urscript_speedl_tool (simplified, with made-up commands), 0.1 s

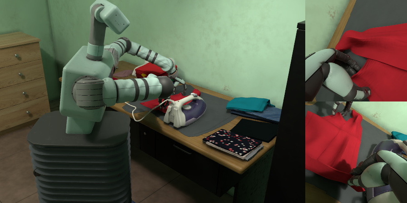R 46 735 1497, -16 98 15, 87 7 48, 0, tips 12 36 105, 19 45 106, 4 40 105. L 159 766 1761, -14 99 -4, -96 -14 -24, 37, tips 12 -14 104, 18 -64 105, 3 -63 105. Camera 788, 0 42 91, 100 1 0

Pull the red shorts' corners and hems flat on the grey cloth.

right: speedl(in_tool([0.000, 0.000, 0.000, 0.00, 0.00, 0.00]), a=5)
right: rq_move(255)
right: set_thumb([0.000, 0.000, 0.000])
right: set_index([0.000, 0.000, 0.000])
right: set_middle([0.000, 0.000, 0.000])
left: speedl(in_tool([0.000, 0.000, 0.000, 0.00, 0.00, 0.00]), a=5)
left: rq_move(162)
left: set_thumb([0.000, -0.009, 0.000])
left: set_index([0.000, 0.014, 0.000])
left: set_middle([0.000, 0.020, -0.001])
